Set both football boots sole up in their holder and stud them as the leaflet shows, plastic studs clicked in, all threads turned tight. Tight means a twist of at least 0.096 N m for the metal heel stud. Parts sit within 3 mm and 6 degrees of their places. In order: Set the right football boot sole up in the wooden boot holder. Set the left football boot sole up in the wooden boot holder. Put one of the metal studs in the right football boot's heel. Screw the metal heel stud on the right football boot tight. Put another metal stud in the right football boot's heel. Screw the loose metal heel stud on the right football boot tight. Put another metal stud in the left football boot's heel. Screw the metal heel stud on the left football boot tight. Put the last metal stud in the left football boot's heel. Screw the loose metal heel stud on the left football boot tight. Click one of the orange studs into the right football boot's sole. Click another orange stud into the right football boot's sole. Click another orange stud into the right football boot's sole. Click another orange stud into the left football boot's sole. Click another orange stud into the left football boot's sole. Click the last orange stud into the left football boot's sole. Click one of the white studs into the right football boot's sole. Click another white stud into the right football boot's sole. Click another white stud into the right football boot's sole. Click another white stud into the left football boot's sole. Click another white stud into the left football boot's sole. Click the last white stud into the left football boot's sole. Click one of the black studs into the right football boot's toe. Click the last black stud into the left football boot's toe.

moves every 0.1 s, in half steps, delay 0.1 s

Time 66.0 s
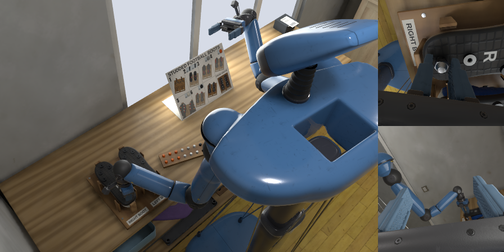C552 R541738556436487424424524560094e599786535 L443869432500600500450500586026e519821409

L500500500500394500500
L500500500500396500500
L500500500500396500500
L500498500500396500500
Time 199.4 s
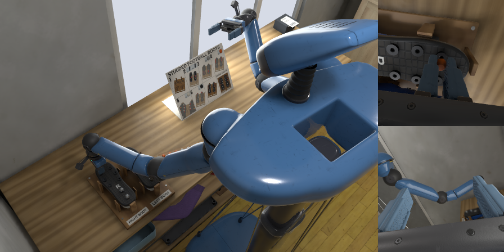C552 R541738556436487424424524560094e599786535 L409866462500600500437500578015e482803428

hold
hold
L502510498
L502518498
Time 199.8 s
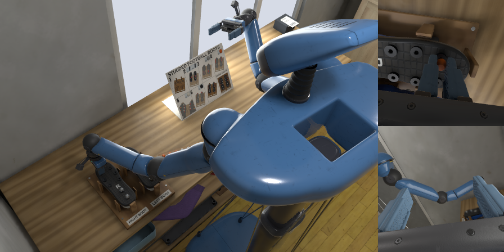C552 R541738556436487424424524560094e599786535 L409867462499600500438500578015e482803428

L500518500502500498500
L502516502
L504518503503500496500
L506520503505500495500
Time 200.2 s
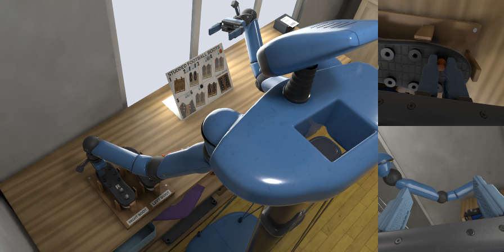C552 R541738556436487424424524560094e599786535 L409869461500600500437500578015e481802428

L505520505
L505518505
L506510503498500500500
L506502503498500502500
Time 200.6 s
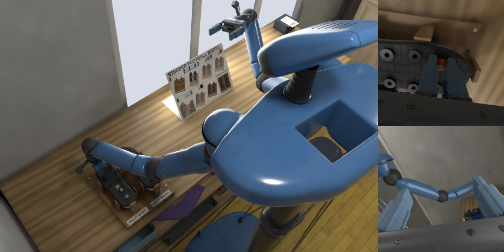C552 R541738556436487424424524560094e599786535 L408870461501600502437499578015e480801428

L504496503498500502500
L504490503498500502500
L502490502
hold
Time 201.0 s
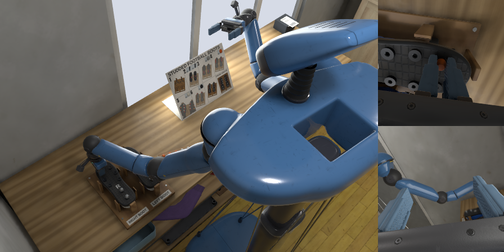C552 R541738557436487424424524560094e599786535 L409869462499600500437500578015e482803428

hold
hold
L498502500
L498504500500498500511
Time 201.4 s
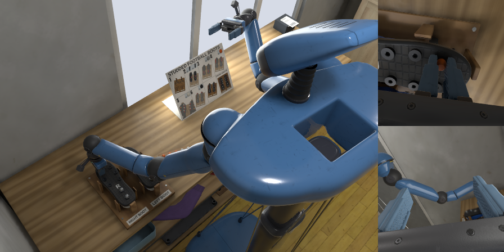C552 R541738556436487424424524560094e599786535 L409869462499600500437499578015e482803428

L498502500
hold
hold
hold
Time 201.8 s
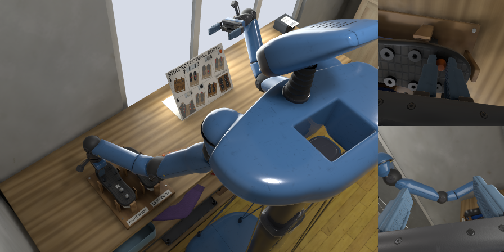C552 R541738556436487424424524560094e599786535 L408869462499600500437500577024e481802428

hold
hold
L500492500
L502484500
L506474501
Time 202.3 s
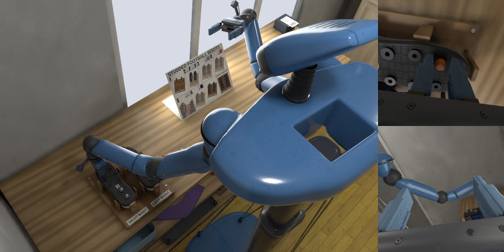C552 R541738556436487424424524560094e599786535 L408868462499600500437499577026e481802428

L512468504
L525466510500504498500
L542470516500508498500
L561480525498512500500
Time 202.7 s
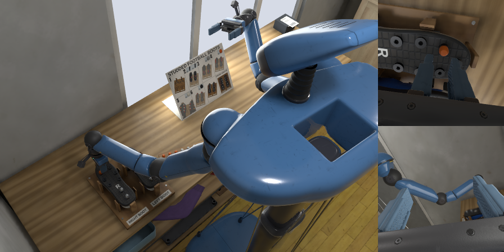C552 R541738556436487424424524560094e599786535 L412861463500600500438499579026e484804428

L578490532498516500500
L588496537500518500500
L593500540500518500500
L595502538500518498500
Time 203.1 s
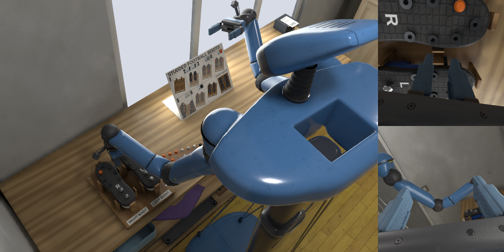C552 R541738556436487424424524560094e599786535 L430859471499600500448500586026e495811428

L595502538500518498500
L595502540500518498500
L595504540500518498500
L595508538500518500500
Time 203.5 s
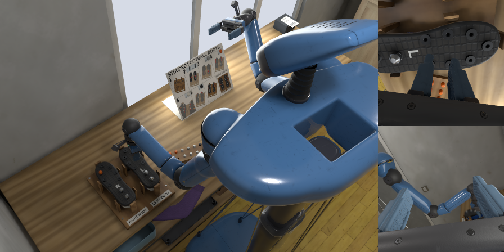C552 R541738556436487424424524560094e599786535 L451860480499600500461500592026e508816427

L592512538500518500500
L586524537500518498500
L580538534500516498500
L576552531500514498500
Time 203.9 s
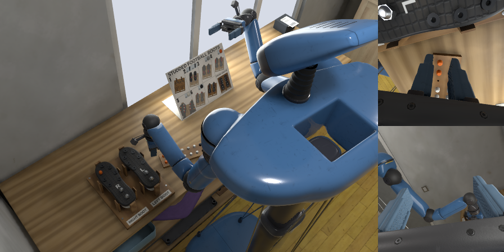C552 R541738556436487424424524560094e599786535 L471864488499600500474500597026e517819425

L572562531502514498500
L567568526502512500500
L557566523500510500500
L546560519500510500500
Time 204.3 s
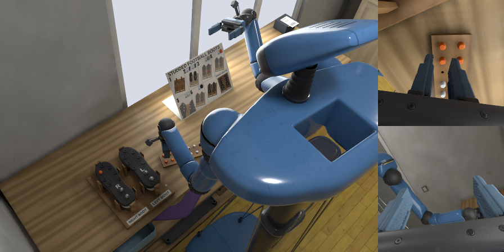C552 R541738556436487424424524560094e599786535 L487878494499600500484500599026e523820423

L532550515
L519536507502504498500
L508524503
L502512500
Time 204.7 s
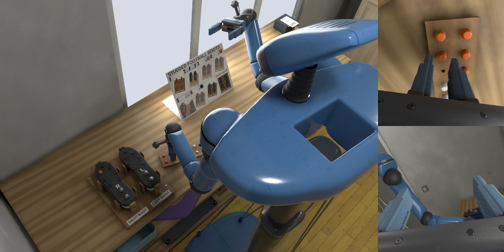C552 R541738556436487424424524560094e599786535 L493888497500600500488500599026e525820424

hold
hold
L498512500
L496524499
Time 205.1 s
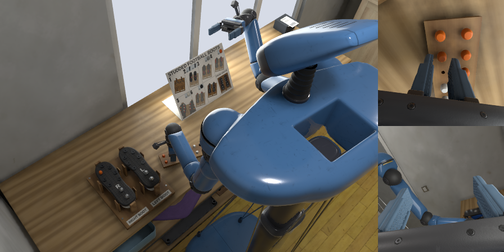C552 R541738556436487424424524560094e599786535 L493889497500600500488500599026e525820424

L496524499
L498520500
L500512500
hold
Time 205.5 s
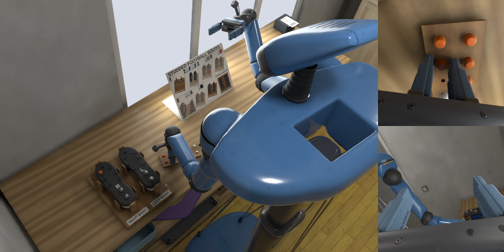C552 R541738556436487424424524560094e599786535 L493895497500600500488500599026e524820425

hold
L500498500500500500475
hold
hold
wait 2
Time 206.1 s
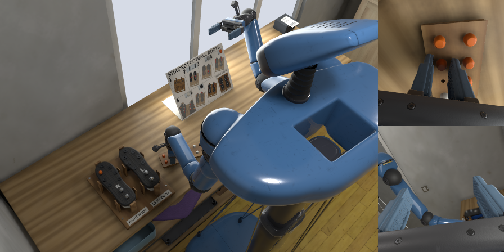C552 R541738556436487424424524560094e599786535 L493895497500600500488500599021e524820425

hold
hold
L500492500
L500484500
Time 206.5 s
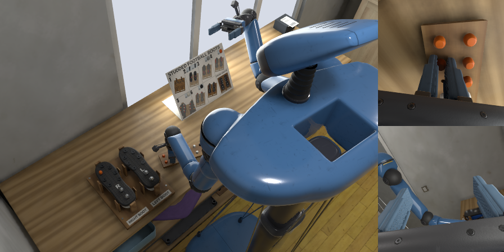C552 R541738556436487424424524560094e599786535 L493894497500600500488500599015e524820425

L496472497500498500500
L493458495500496500500
L483446489500492500500
L474436484498488500500
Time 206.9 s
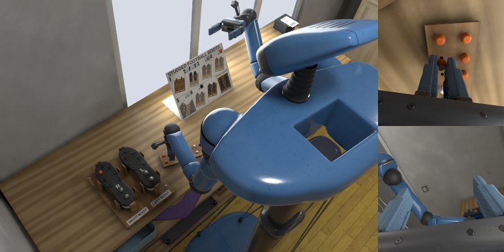C552 R541738556436487424424524560094e599786535 L491887496500600501486499599015e524820424

L461430476498482500500
L450426470500476500500
L442430467500472500500
L436436464498472500500
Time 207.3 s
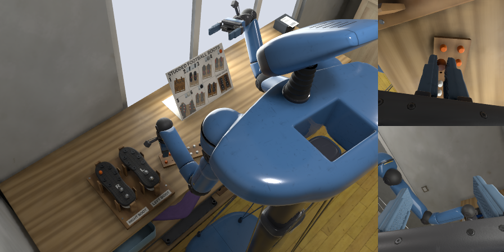C552 R541738556436487424424524560094e599786535 L482871491500600501471499596015e523820422

L433448462498470500500
L431462462498468500500
L427476459500466502500
L423488456500464502500
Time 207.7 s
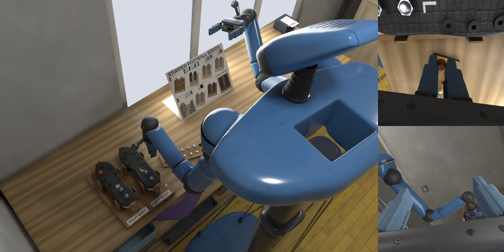C552 R541738556436487424424524560094e599786535 L467861483500600500449500586015e518819423

L423494456498464500500
L423496456498464500500
L422498456500464502500
L422498456500466502500
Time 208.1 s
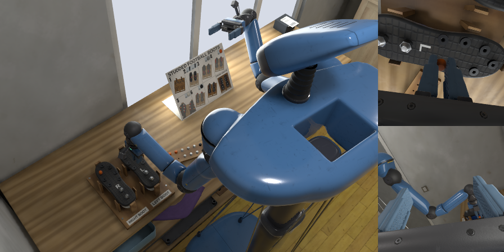C552 R541738556436487424424524560094e599786535 L449860473500600500427500568015e511818423

L423498456500466502500
L423498456500464502500
L423498456500464500500
L425500457500464500500
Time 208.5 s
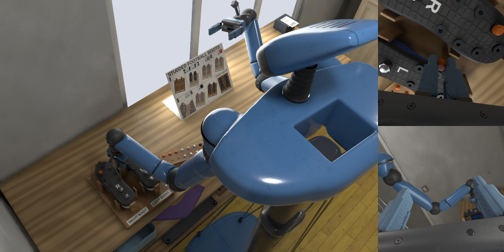C552 R541738556436487424424524560094e599786535 L432859463500600500411500546015e501815424

L431506460500468502500
L442514465500474502500
L457520476500480502500
L470524483500486500500
